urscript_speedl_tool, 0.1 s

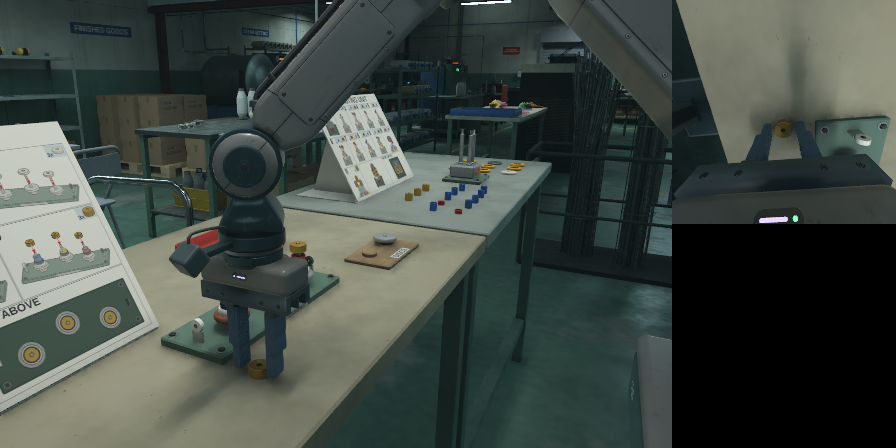R -86 307 527, 1 100 -1, -88 1 47, 35. Base. Camera 326, 0 27 96, 100 0 0

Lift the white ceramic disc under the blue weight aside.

speedl(in_tool([0.003, 0.008, -0.159, -0.01, -0.07, 1.48]), a=5)
rq_move(154)
set_base([0.000, 0.000, 0.00])
